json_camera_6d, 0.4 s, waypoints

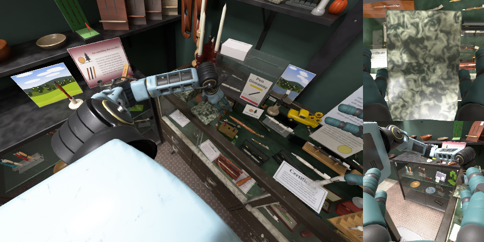R 300 35 247, -93 -26 27, 38 -70 61, 112, tips 19 -66 131, 19 66 131, -19 66 131, -19 -66 131. L 161 -85 673, 33 31 89, 64 62 -45, 112, tips 19 76 126, 19 -76 126, -19 -63 132, -19 63 132. Camera 526, 0 -59 -81
{"right": {"position": [0.300, 0.035, 0.247], "rotation": [-0.036, -0.665, -0.746, 0.376, -0.701, 0.606], "gripper": 0.112, "thumb": [0.019, -0.066, 0.131], "index": [0.019, 0.066, 0.131], "middle": [-0.019, 0.066, 0.131], "ring": [-0.019, -0.066, 0.131]}, "left": {"position": [0.161, -0.085, 0.673], "rotation": [0.694, -0.720, -0.010, 0.638, 0.622, -0.454], "gripper": 0.112, "thumb": [0.019, 0.076, 0.126], "index": [0.019, -0.076, 0.126], "middle": [-0.019, -0.063, 0.132], "ring": [-0.019, 0.063, 0.132]}}

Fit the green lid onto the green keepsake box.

{"right": {"position": [0.300, 0.036, 0.247], "rotation": [-0.037, -0.663, -0.747, 0.376, -0.702, 0.605], "gripper": 0.112, "thumb": [0.019, -0.066, 0.131], "index": [0.019, 0.066, 0.131], "middle": [-0.019, 0.066, 0.131], "ring": [-0.019, -0.066, 0.131]}, "left": {"position": [0.161, -0.115, 0.631], "rotation": [0.539, -0.839, 0.073, 0.802, 0.484, -0.350], "gripper": 0.112, "thumb": [0.019, 0.076, 0.126], "index": [0.019, -0.076, 0.126], "middle": [-0.019, -0.049, 0.136], "ring": [-0.019, 0.049, 0.136]}}
